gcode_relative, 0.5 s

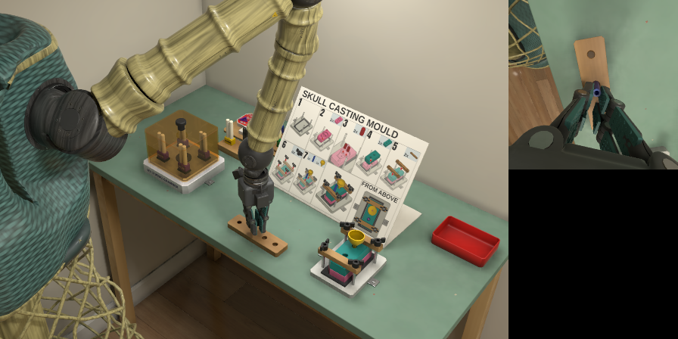R 391 -437 57, 1 0 -100, 77 -64 0, 11. Base. Camera -764 -1054 1230, 70 38 -60, 47 -88 0

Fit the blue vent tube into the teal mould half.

G91 G1 X-2.0 Y-3.5 Z18.3 A-0.3 B-0.3 C-1.5 S7.3
